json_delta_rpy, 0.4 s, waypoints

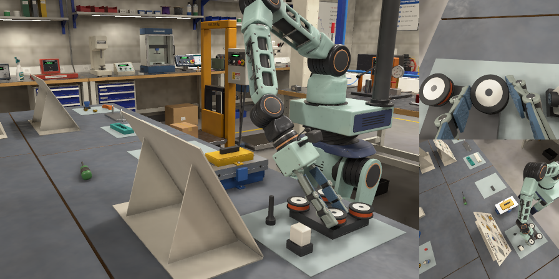R 413 372 59, -23 61 -76, 94 35 0, 57. Base. Camera 1074 887 442, -52 -82 -26, -84 54 0

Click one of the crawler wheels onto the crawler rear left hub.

{"arm": {"position": {"x": 4.7, "y": -21.6, "z": 43.2}, "rotation": {"roll": -6.6, "pitch": -1.2, "yaw": -1.0}, "grip": 0.34}, "base": {"forward": 0.1, "left": -0.2, "turn_left": 0.0}}
